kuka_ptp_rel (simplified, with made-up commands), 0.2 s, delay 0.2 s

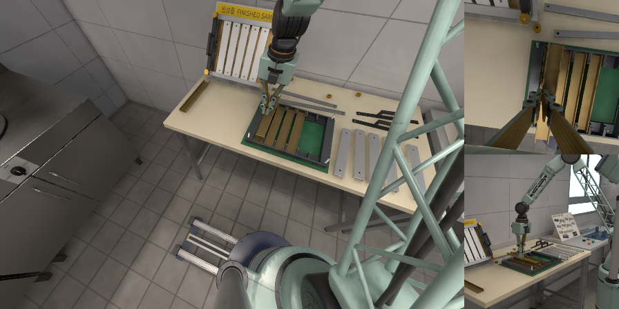R joints -27 29 115 1 35 26, 622 308 103, 0 2 -100, 0 -100 -2, 2. Torso joints 41. Base. Camera 42 236 634, 47 20 -86, 39 -92 0

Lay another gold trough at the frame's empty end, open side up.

PTP_REL {A1 4.09, A2 -0.75, A3 2.32, A4 0.10, A5 -1.73, A6 -4.21}
GRIP(0.0)
